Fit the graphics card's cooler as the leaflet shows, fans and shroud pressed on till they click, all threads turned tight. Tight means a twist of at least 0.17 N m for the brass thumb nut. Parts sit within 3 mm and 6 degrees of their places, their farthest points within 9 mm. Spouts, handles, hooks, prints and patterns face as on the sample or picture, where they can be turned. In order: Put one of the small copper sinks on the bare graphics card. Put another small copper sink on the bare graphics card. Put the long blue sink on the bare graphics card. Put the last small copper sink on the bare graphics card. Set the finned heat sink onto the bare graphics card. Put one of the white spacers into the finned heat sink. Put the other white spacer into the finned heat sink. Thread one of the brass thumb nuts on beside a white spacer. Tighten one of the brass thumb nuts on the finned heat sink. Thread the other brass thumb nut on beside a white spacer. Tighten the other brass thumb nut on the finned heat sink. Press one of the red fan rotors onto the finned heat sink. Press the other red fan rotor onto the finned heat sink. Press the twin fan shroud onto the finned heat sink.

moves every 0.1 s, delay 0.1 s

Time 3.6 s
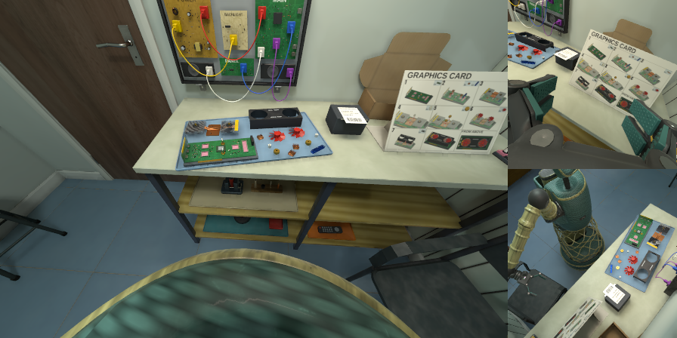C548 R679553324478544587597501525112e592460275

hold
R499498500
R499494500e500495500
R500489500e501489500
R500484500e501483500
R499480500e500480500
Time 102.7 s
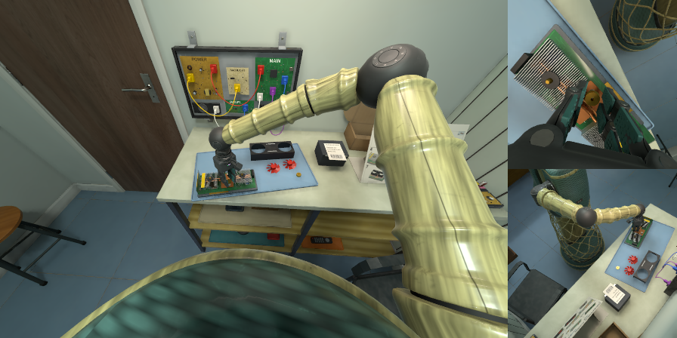C548 R472649373500600500436500423028e572532342

R500500500500448500500e511518504
R500500500500448500500
R499500499500448501500e508515503
R500500500501447501500e508516503
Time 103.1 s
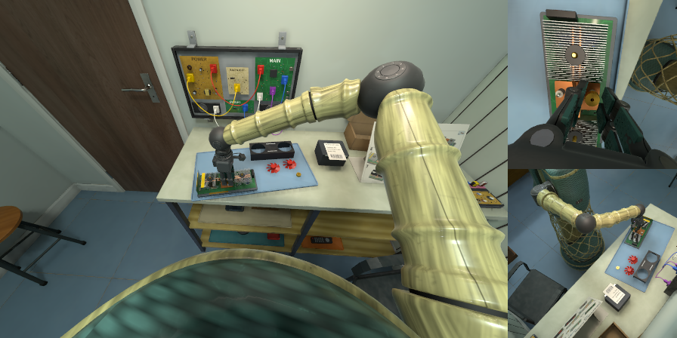C548 R472649373500600500510500400028e576539343

R500500500500447500500e508514502
R500500500500447500500
R499500499500448501500e505513502
R499500499500448501500e506514502
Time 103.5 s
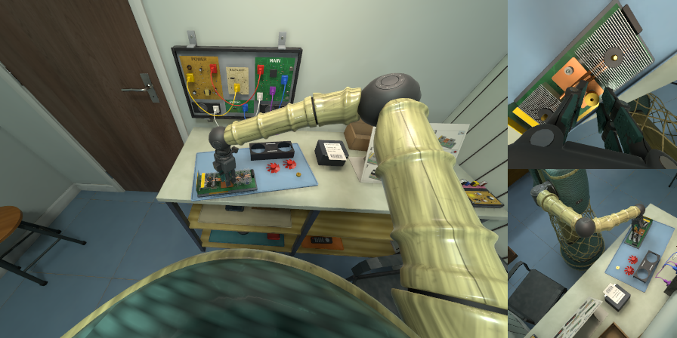C548 R472649373500600500578500438028e579545344

R501500500500448500500e506511501
R500500500500449500500e504510501
R499500500500450500500
R500500500500450501500e504509501
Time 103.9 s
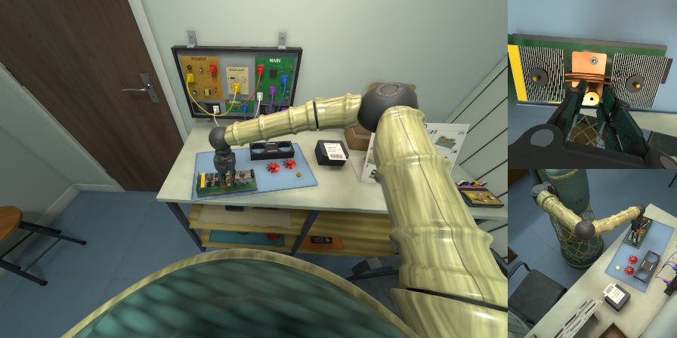C548 R472649373500600500599500511028e581549345

R500500500500451501500e505511501
R501500500500459500500
R500500500501470500490e503504500
R499500500501484500500
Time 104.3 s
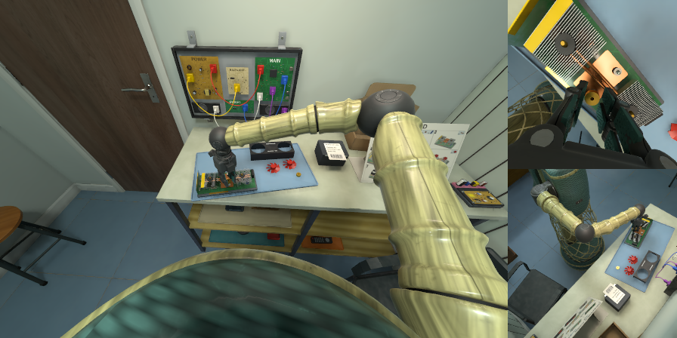C548 R472649373500600500572500569028e582552345

R499501499500497500500
R500500500500511500500
R500500500500522500500e499498500
R500500500500534500500
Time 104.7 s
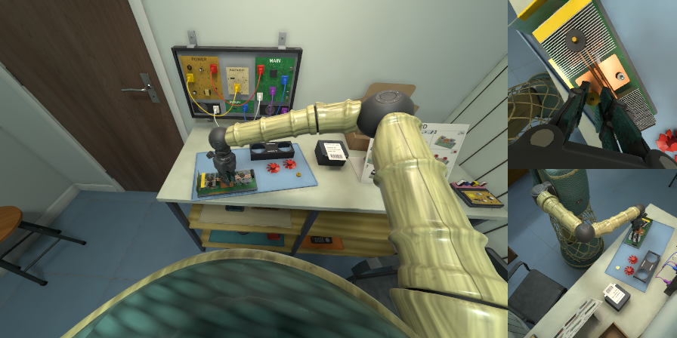C548 R472649373500600500574500568020e582552345

R500500500500544500500e498492499
R500500500500549500500e498493499
R500500500500550500500
R500500500499550500500e496490499
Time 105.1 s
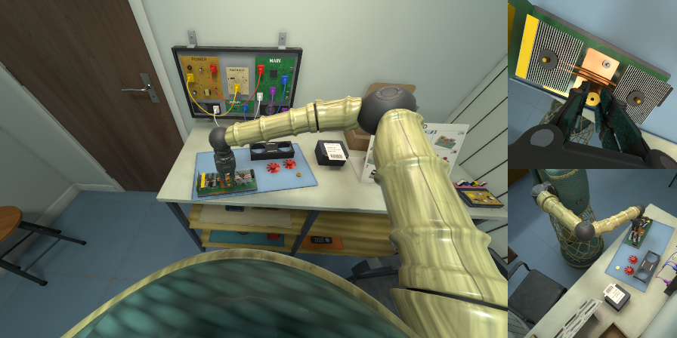C548 R472649373500600500600500507020e581548344

R500500500499550499500e497492499
R500500500500551499500e495491499
R500500500500551499500e494490499
R500500500500552499500
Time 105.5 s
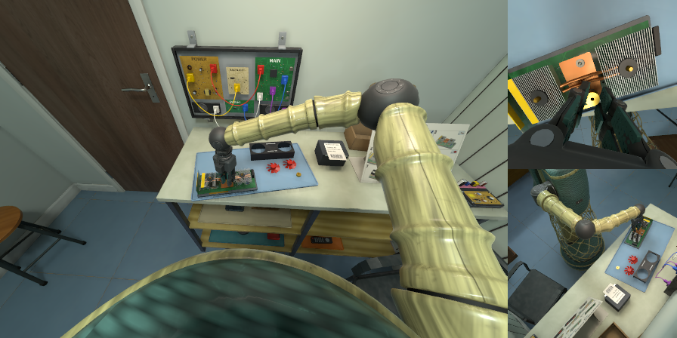C548 R472649373500600500577500437020e579544344

R500500500500552499500e493486498
R500500500500552499500e494489498
R500500500500552499500
R500500500500552499500e492484497
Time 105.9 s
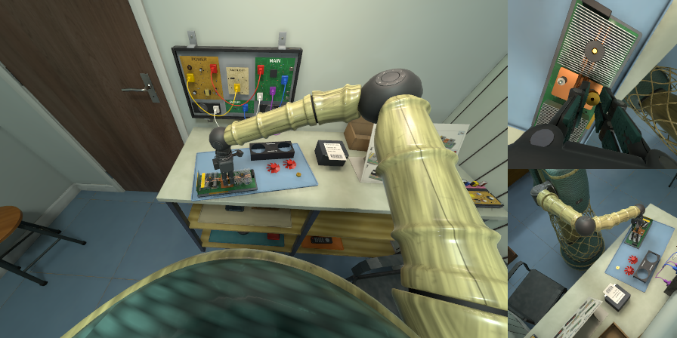C548 R472649373500600500509500400020e576538343

R500500500500553499500
R500500500500553499500e489484497
R500500500499553499500
R500500500499553499500e488484496
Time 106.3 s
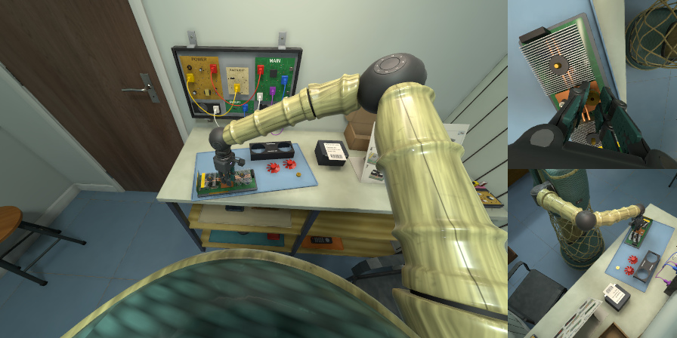C548 R472649373500600500435500424020e571531342

R500500500500552499500
R500500500500552499500e485481494
R500500500500553499500e484481494
R500500500500555499500
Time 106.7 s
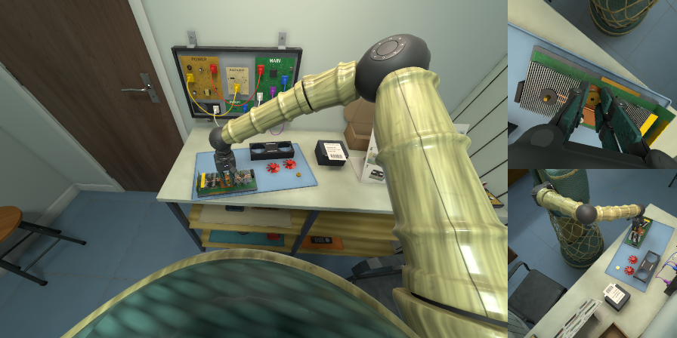C548 R472649374499600500400499493020e566523339

R500500500500555499500e478477491
R500500500500555499500e477479491
R500500500500555499500e474477489
R500500500500555499500e471477488
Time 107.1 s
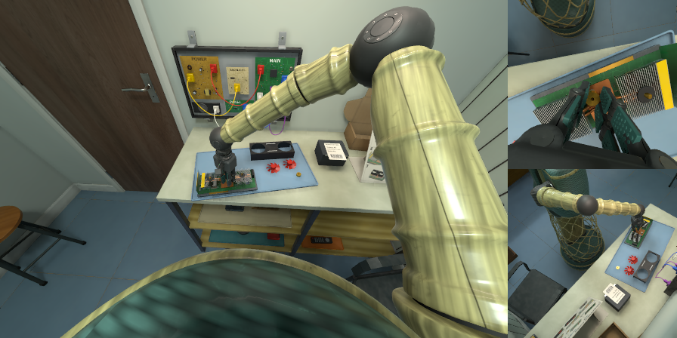C548 R472649373499600500427499568020e556513335

R500500500500547498500
R500500500500535499500e479486492
R500500500500520499500
hold
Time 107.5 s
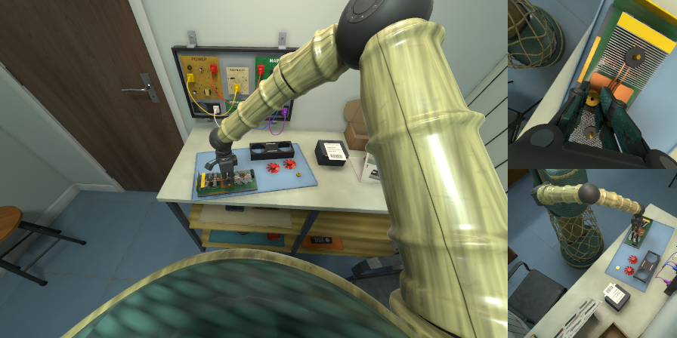C548 R472649374499600500481499598020e548507332

hold
R500499500500499500507
R500499500500497500500
R500499499500490500500
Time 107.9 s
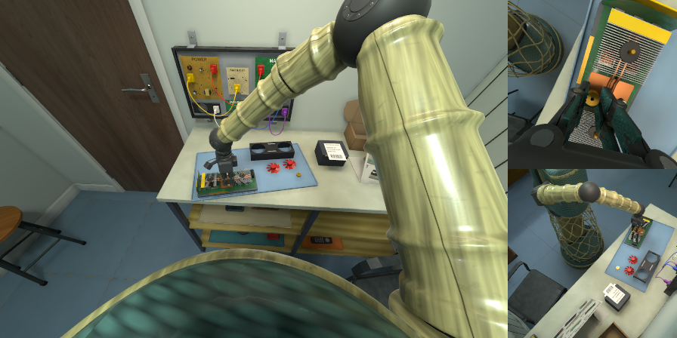C548 R472649373499600500483500599028e548507332

R500500499500481500500
R500500500500466500500e519515509
R500500501500452500500
R501500500500446500500e527524512
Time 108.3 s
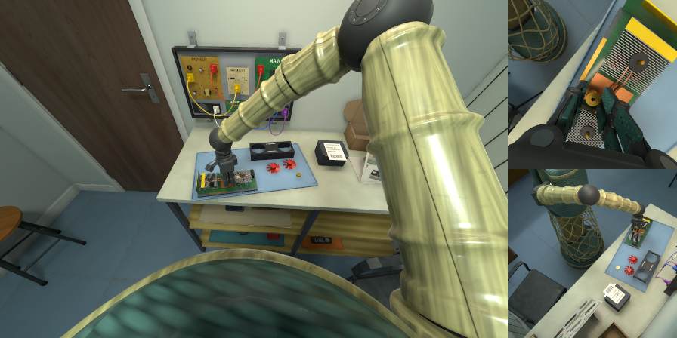C548 R472649373500600500446500584027e555512335

R500500499500445500500
R500500500500445500500e523524510
R500500500500445500500e522524509
R500501500500446500500
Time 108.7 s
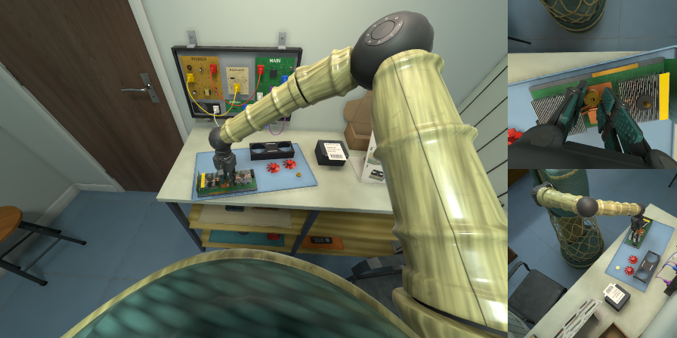C548 R472649373500600500402500517028e565523339

R500500500500447501500e516521507
R499499499500448501500e517520506
R500500500500448500500e514519505
R500501500500448500500e511519505
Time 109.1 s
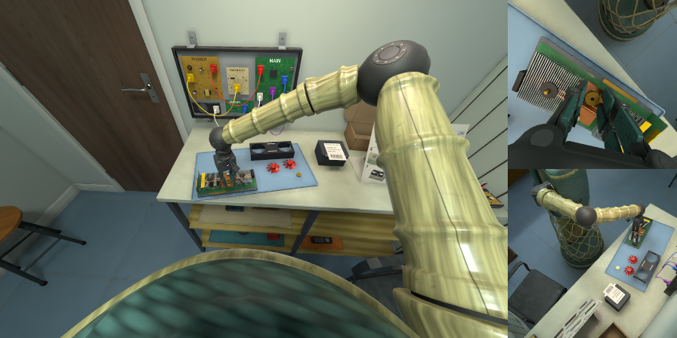C548 R472649373500600500419500441027e572531342

R500500500500448500500e511517504
R499500499500447500500
R499500499500447500500e508515503
R499500500500456501500
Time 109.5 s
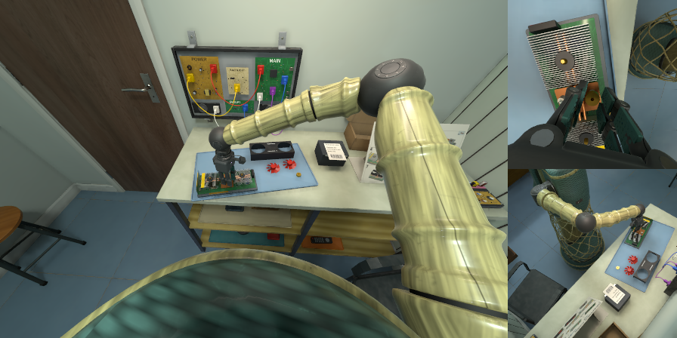C548 R472649373500600500486500401027e576538343

R501500501500470501491
R500500500500484500500e502506501
R499500499500496500500
R500501500500506500500
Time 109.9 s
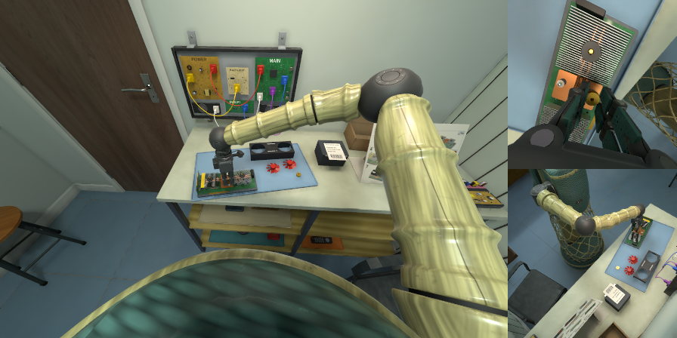C548 R472649373500600500524500403021e577541344

R500501500500513500500
R500501500500526500497e496493499
R500501500500541499500e494489498
R500501500500550499500e491488498
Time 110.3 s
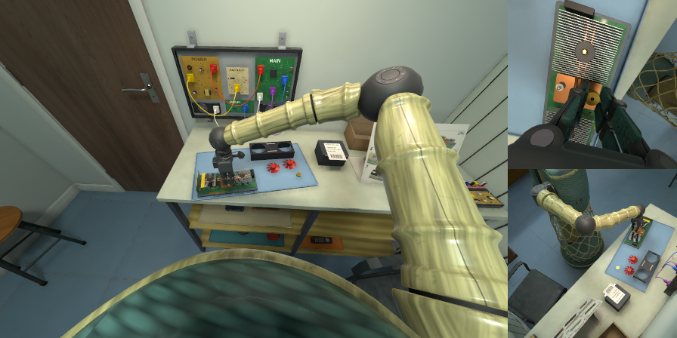C548 R472649374500600500495500400020e576538343

R500501500500552499500
R500501500500553500500e489483496
R500501500500553499500e489484496
R500501500500553499500
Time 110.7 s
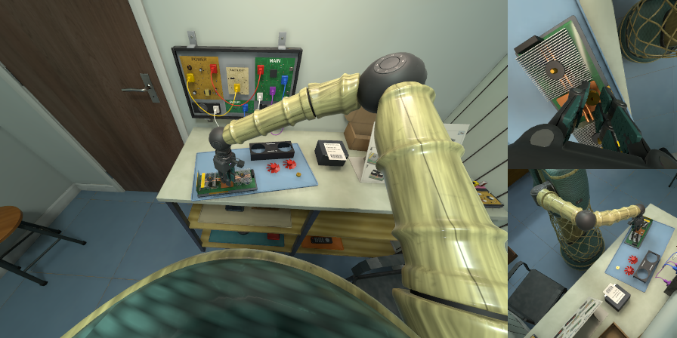C548 R472649374499600500426500433020e571531342

R500501500500553499500e485481495
R500501500500552499500
R500501500500553499500e482481494
R500501500500554499494
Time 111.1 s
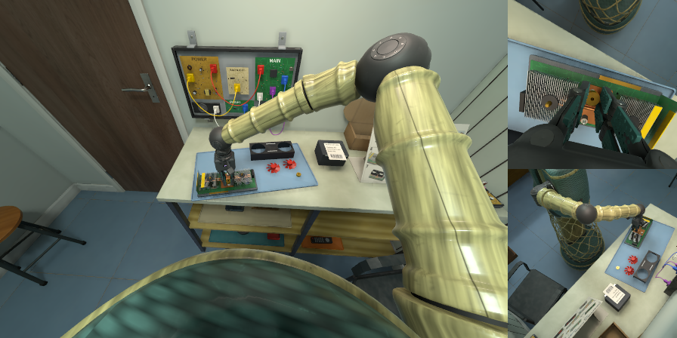C548 R472649374499600500400499507020e565522339

R500500500500555499500e478477491
R500500500500551499500
R500500500500537499500e483485493
R500500500500522499500
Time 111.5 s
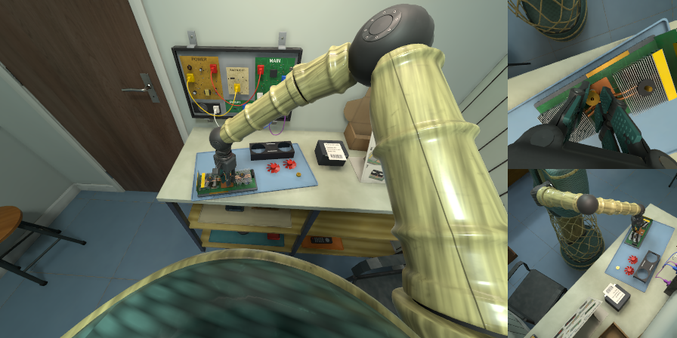C548 R472649374499600500433499575020e556514336

hold
R500500500500502499500
hold
hold
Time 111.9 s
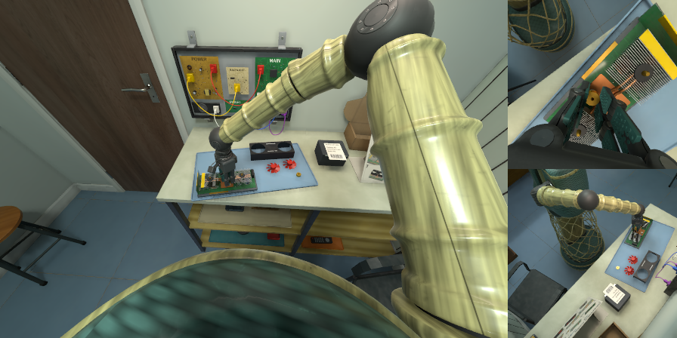C548 R472649373500600500444499583020e555513335

R500500500500507500500
R500500500500513500500
R500500500500510499500
hold
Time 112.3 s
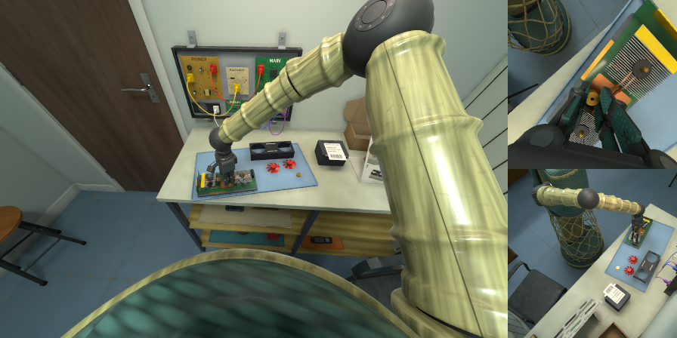C548 R472649373500600500453499589020e553511334

hold
R500500500500499500510
R500500500500497500508
R500500499500494500500e506505503
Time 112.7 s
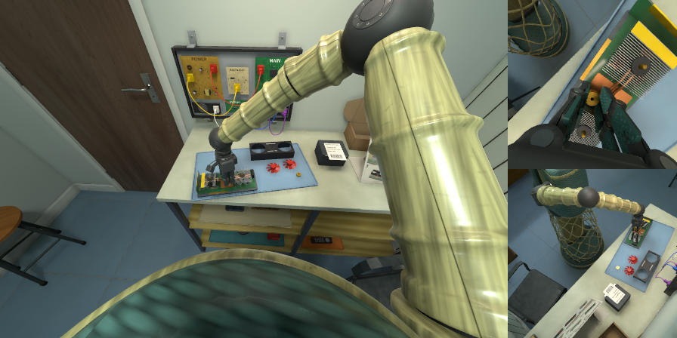C548 R472649373500600501454499589028e553511334

R500499499500488500500
R500499500499471500500
R500500500500454500500e521519509
R500501500500447500500e524524510
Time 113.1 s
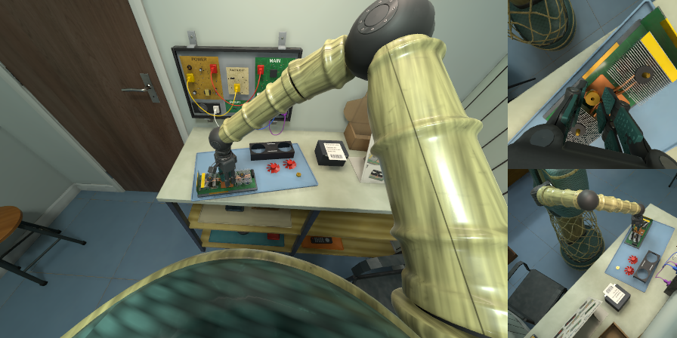C548 R472649373500600500428500569028e559516337

R500500500500445500500
R500500500500446500500e519522508
R500500500500447501500
R500501500500447501500e516521507
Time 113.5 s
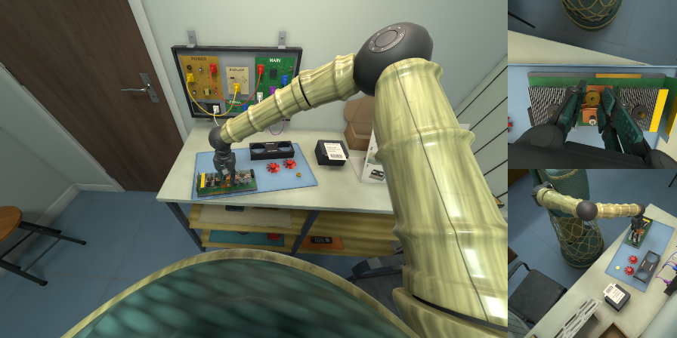C548 R472649373500600500400500494028e568526340

R500500500500448500500e514520506
R499500500500448500500
R499500500500448500500e511517504
R500500500500447501500
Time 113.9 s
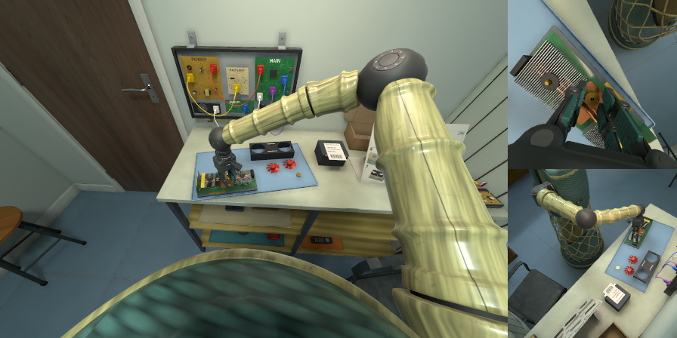C548 R472649373500600500434500425028e573534342

R501500500500447501500e511516503
R500500499501448500500e509517503
R499500499501448500500
R499500500500457500500e505511502
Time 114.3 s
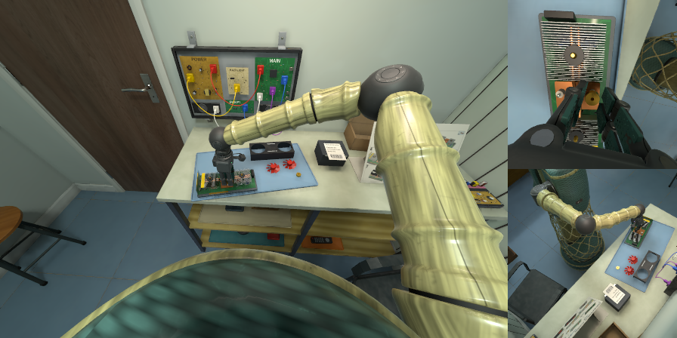C548 R472649373500600500507500400028e577541343

R500500500500474500500
R500501500500489500490
hold
R499500500500507500500
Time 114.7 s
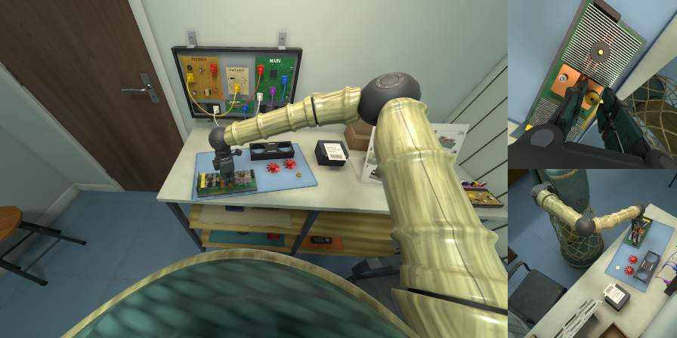C548 R472649373500600500541500409022e578543344

R500500500500520500500
R500500500500533500500e496494499
R500500500500544500500
R500500500500550500500e492488498
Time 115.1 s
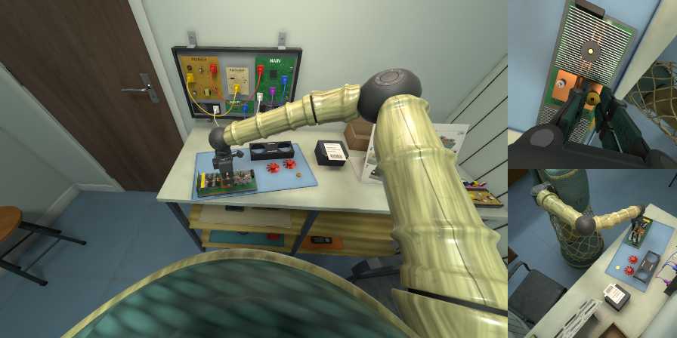C548 R472649373500600500505500400021e576539343

R500500500500552500500e492488498
R500500500500552499500
R500500500500553499500e488482496
R500500500500553499500
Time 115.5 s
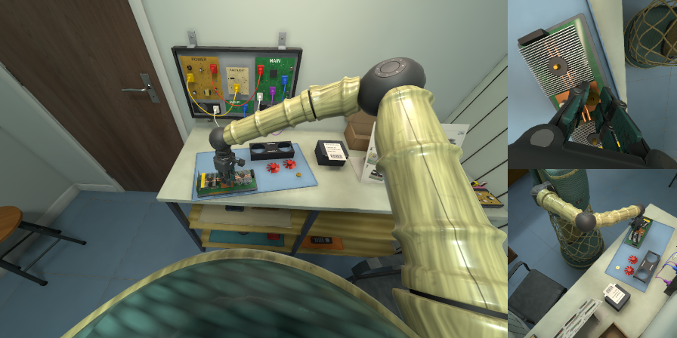C548 R472649373500600500433500425020e572532342

R500500500500553500500e487484496
R500500500500553499500
R500500500500554499500e484481494
R500500500500555499494
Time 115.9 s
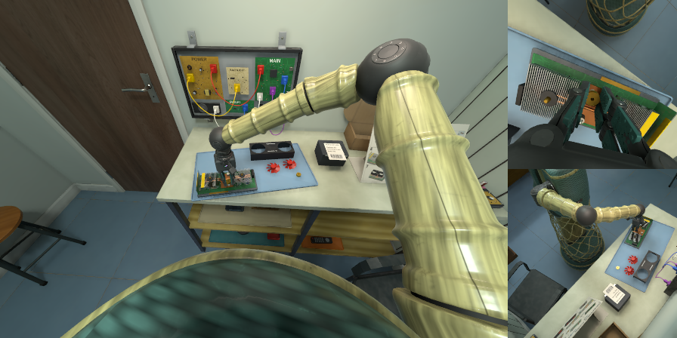C548 R472649373500600500400500496020e566524340

R500500500500555499500e480478492
R500500500500552499494e480480492
R500500500500543499500
R500500500500531499500e485487494
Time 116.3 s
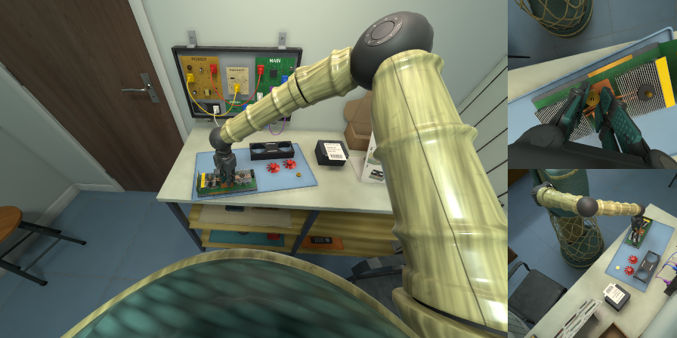C548 R472649373499600500427500569020e558515336

R500500500500517499500
hold
hold
R500500500500507499500
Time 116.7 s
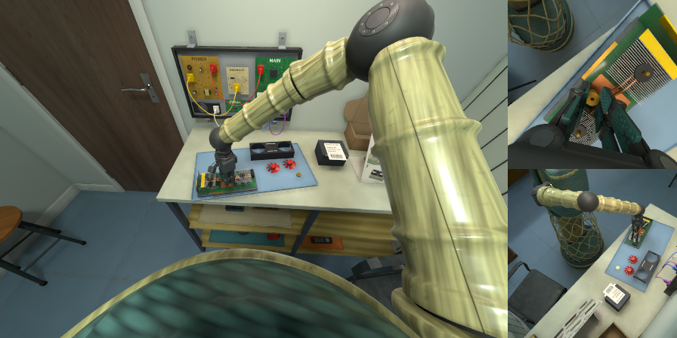C548 R472649373499600500443500583020e556514335

R500500500500513499500
R500500500500510499500
hold
hold
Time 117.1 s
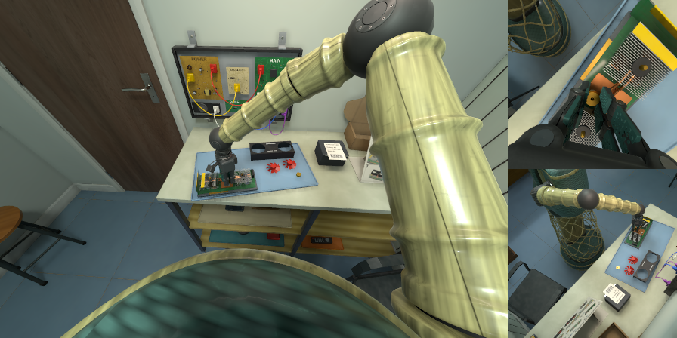C548 R472649374500600500454500589020e554512335

R500500500500508500500e498499500
R500500500500514499500
R500500500500510499500
R500500500500504500500
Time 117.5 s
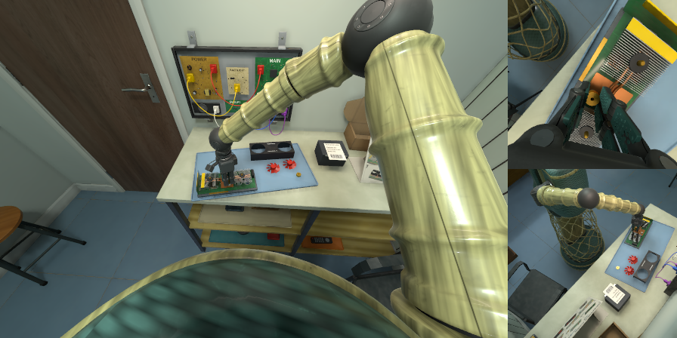C548 R472649373500600500465500594020e552511334

hold
hold
R500500500500508500500
R500500500500514500500
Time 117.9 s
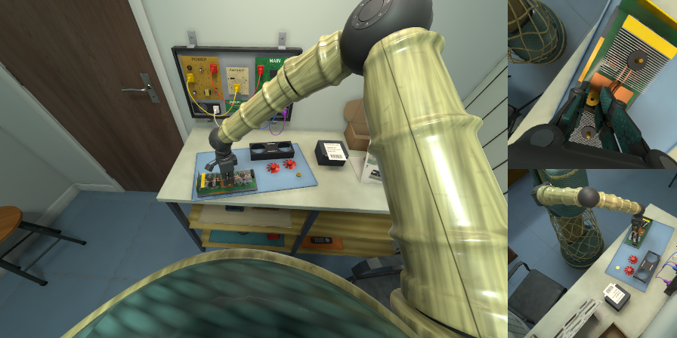C548 R472649373500600500467500595020e551510333

R500500500500511500500
hold
hold
R500500500500508500500e498499499
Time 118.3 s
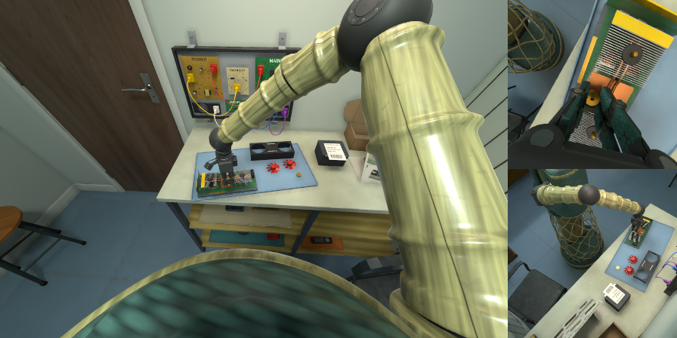C548 R472649373500600500479499598020e550509333

R500500500500514500500
R500500500500511500500
hold
hold
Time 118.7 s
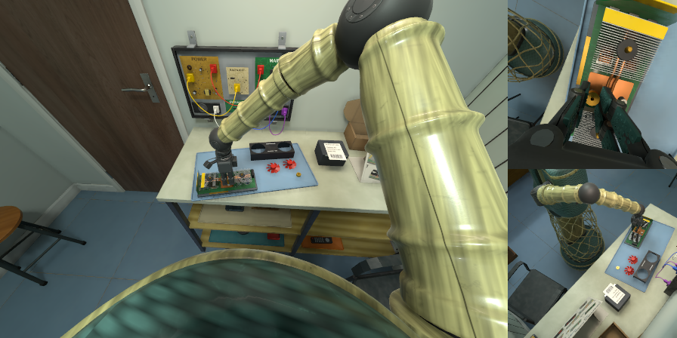C548 R472649373500600500491499600020e548508332

R500500500500501499510
R500500500500501499508
R500500499
hold
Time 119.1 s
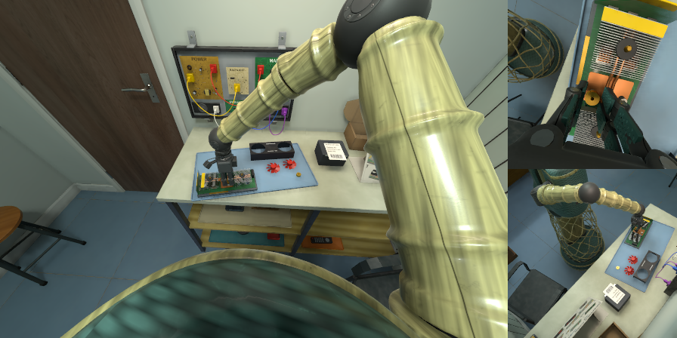C548 R472649373500600500492500600028e548507332

hold
hold
R502490500
R505481501e514491496
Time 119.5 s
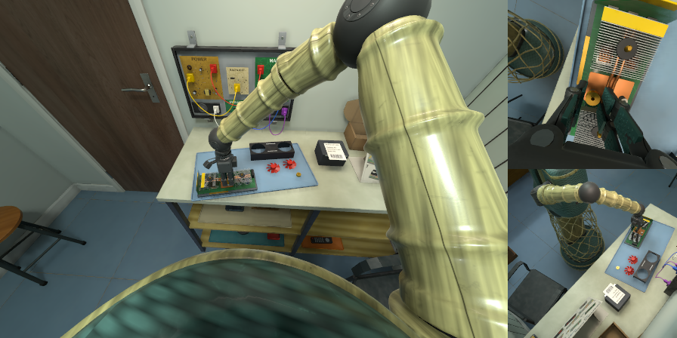C548 R472647373500600500492500600028e548506331

R517478504500499501500e525491496
R529481506499494501503e533492495
R529488506499480500500e537501500
R524494505500466500504e539511505
